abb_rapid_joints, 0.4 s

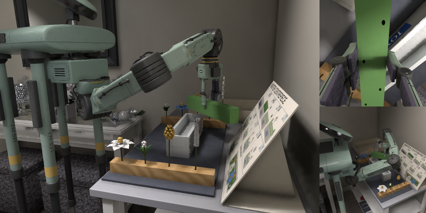R joints 22 111 -71 99 114 -104 122, 617 244 181, 0 0 -100, -62 -78 0, 39. Torso joints 605. Base. Camera 899 -707 383, -46 86 -22, 88 47 -3
MoveAbsJ [22.5,111.0,-70.7,99.3,114.5,-104.1,121.9], vmax, fine, tool0;
g_MoveTo 38.9;
Set_torso [605.3];
Set_base [0.0,0.0,0.0];

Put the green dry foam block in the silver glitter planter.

MoveAbsJ [17.9,108.2,-66.6,102.7,113.9,-107.6,95.8], vmax, fine, tool0;
g_MoveTo 35.7;
Set_base [-0.2,0.0,0.0];
